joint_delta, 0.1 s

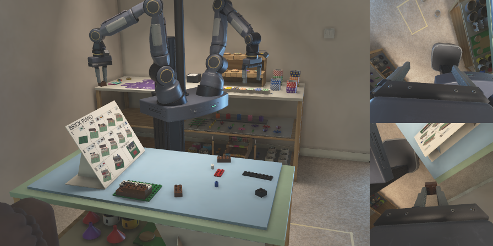R joints 104 -13 -25 111 8 65 -133, -112 -456 373, 0 0 -100, 1 -100 0, 25. L joints 25 -9 21 132 -20 56 7, 271 265 317, 0 0 -100, 0 -100 0, 110. Torso joints 581. Base. Camera 1549 -1301 719, -73 61 -31, 65 76 -3

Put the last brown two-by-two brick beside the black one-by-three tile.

R456484590520473477617489 B500500500
